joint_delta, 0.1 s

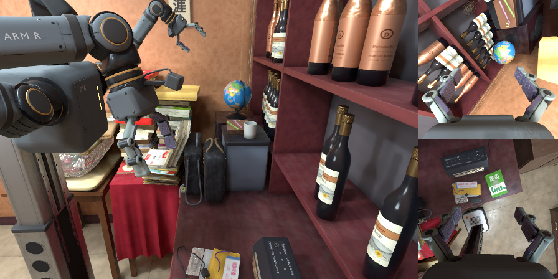R joints 23 113 134 105 -82 -122, 390 -332 549, 32 -12 -94, -31 -95 1, 106. L joints 48 96 108 84 -92 -99, 451 494 739, 72 22 -66, -67 44 -59, 106. Torso joints 854. Camera 470 -743 764, 3 92 -39, 100 -3 0

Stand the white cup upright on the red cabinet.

R499499500499500500500 L507351455362477682500
